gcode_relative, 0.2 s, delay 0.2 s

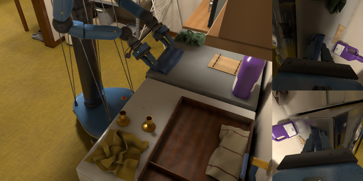R 425 -89 883, 77 0 -64, -64 0 -77, 26. L 441 144 885, 77 0 -64, 64 0 77, 26. Base. Camera 807 -1042 1610, -34 66 -67, 89 46 0

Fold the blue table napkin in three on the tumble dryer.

T1 G91 G1 X-8.6 Y0.7 Z1.3
T2 G91 G1 X-9.9 Y0.1 Z0.9
